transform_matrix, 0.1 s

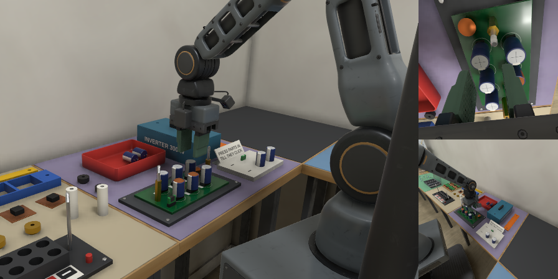R 434 84 94, 1 -1 -100, -96 -29 0, 34. Base. Camera -208 537 378, 75 -58 -32, -59 -80 7
matrix: 0.287 -0.958 0.006 0.434 -0.958 -0.287 -0.006 0.084 0.007 -0.005 -1.000 0.094; gripper: 0.034
base: 0.000 0.000 0.000

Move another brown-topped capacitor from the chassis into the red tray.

matrix: 0.288 -0.958 0.004 0.401 -0.958 -0.288 -0.005 0.104 0.006 -0.003 -1.000 0.092
